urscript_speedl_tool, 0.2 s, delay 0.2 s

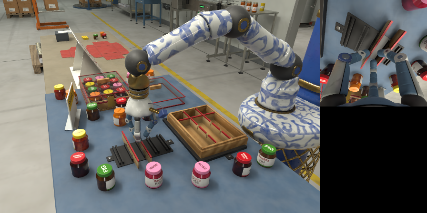R -58 475 642, 0 100 0, -91 0 -42, 22, tips 0 -19 146, 16 10 146, -17 9 146. Base. Camera 545, 1 49 87, 100 -2 0

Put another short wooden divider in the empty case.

speedl(in_tool([0.000, 0.001, 0.052, 0.00, 0.00, 0.00]), a=5)
rq_move(215)
set_thumb([0.000, 0.000, 0.000])
set_index([0.000, 0.000, 0.000])
set_middle([0.000, 0.000, 0.000])
set_base([0.000, 0.000, 0.00])
